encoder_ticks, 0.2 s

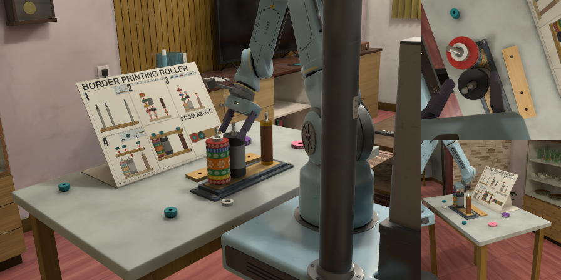R joints 31 24 8 127 30 55 24, 435 -56 146, 12 56 -82, 99 -16 3, 69. Torso joints 498. Base. Camera -436 779 489, 71 -64 -30, -68 -73 -5
2404,2316,2135,3497,2393,2676,2316,69,498,0,0,2048

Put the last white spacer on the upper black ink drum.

2334,2253,2126,3515,2392,2643,2429,69,498,0,0,2048
